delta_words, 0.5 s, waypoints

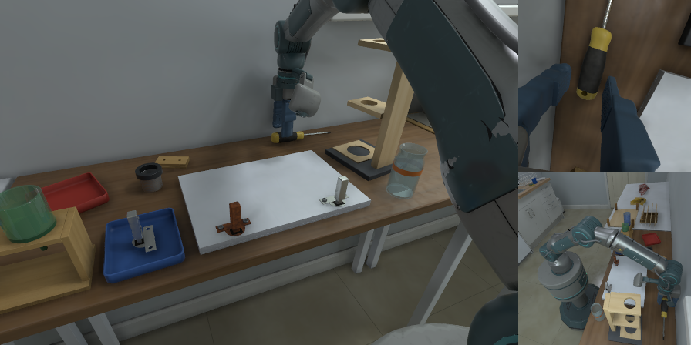R 80 336 753, 0 100 0, 35 0 -94, 46. Base. Camera 378, 0 53 85, 100 -1 0

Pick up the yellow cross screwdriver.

R left 2 down 34 away 3 tipaway 0 B500500500
